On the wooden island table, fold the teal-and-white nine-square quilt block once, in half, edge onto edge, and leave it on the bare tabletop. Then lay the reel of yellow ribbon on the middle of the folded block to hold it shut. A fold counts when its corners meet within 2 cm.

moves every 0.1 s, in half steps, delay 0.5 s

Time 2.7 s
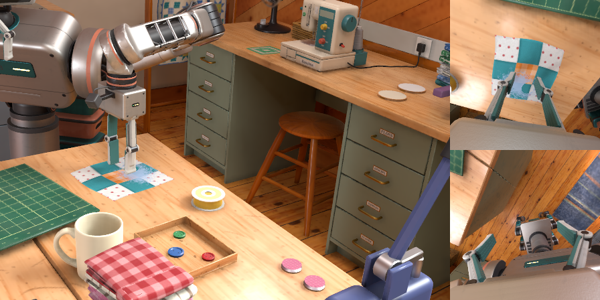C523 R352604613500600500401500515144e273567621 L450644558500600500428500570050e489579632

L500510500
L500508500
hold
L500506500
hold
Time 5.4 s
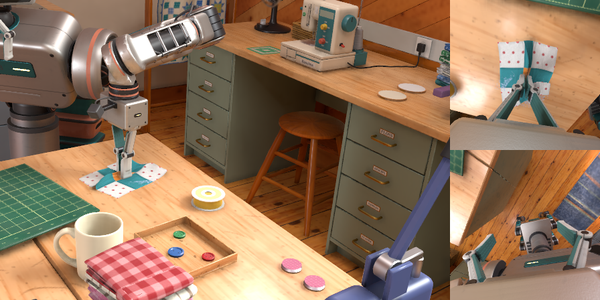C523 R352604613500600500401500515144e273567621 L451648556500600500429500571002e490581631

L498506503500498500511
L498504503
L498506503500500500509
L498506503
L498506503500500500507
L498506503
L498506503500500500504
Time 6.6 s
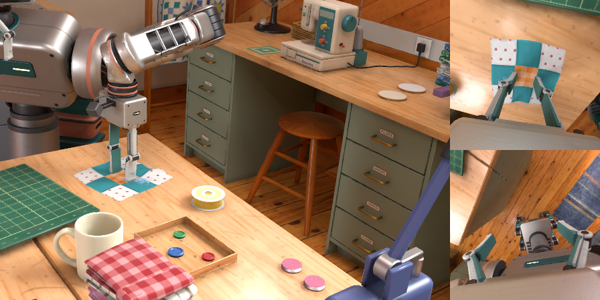C523 R352604613500600500401500515144e273567621 L451648556500600499429501570047e490581632

hold
hold
L499506502502500501492
L499506502502500501490
L499508502502500501490
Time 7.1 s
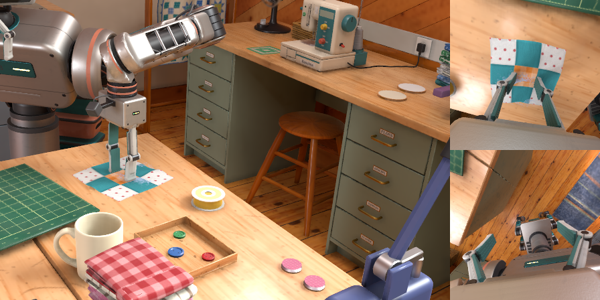C523 R352604613500600500401500515144e273567621 L450648557501600499429501570050e490581632

L498508499500500500490
L499508497500500500490
L499508497500500500490
L500510496
L499510497501500498490
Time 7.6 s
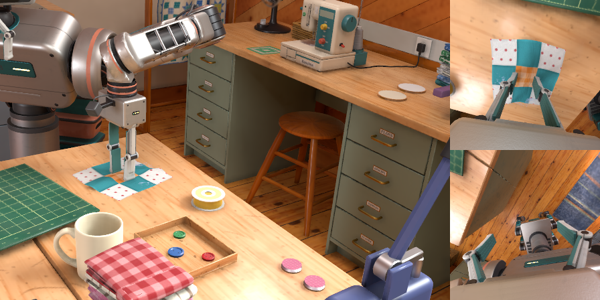C523 R352604613500600500401500515144e273567621 L450648557500600499429501570041e490581632

L499510497
L499510497500500500493
L499510497500500500493
hold
hold
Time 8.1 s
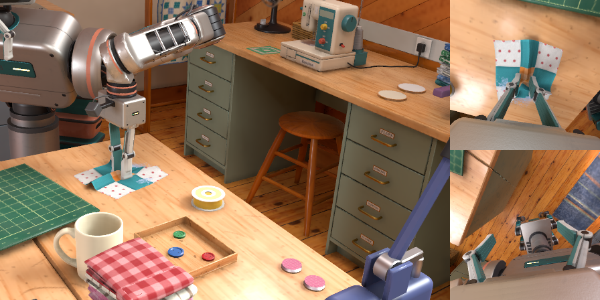C523 R352604613500600500401500515144e273567621 L450648557500600500429500570019e490581631

hold
L498508499500500500511
L498506499500500500520
L497506501
L498508503500500500515
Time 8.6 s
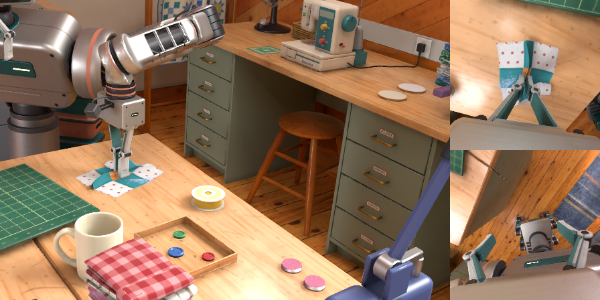C523 R352604613500600500401500515144e273567621 L450648556500600500429500570003e489580631

L498508503
L498508503500500500510
hold
L499508502500500500508
L499508502
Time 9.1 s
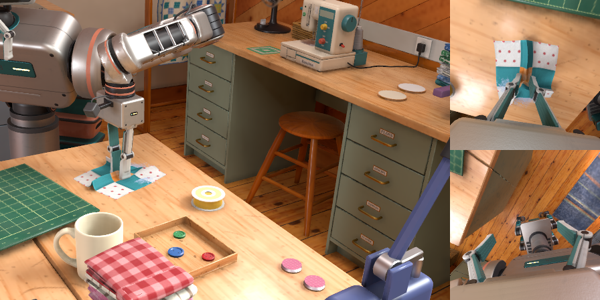C523 R352604613500600500401500515144e273567621 L449648556500600499429501570026e489580631

L499506502502500501504
L498506503
hold
hold
L501502503
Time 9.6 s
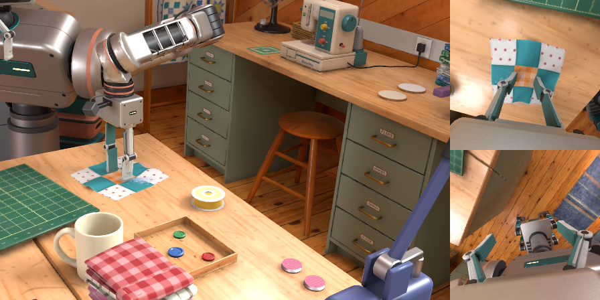C523 R352604613500600500401500515144e273567621 L449648557501600499429501570048e489580631

L502496504
L506492506500500500497
L510488511
L512488514
L511494513
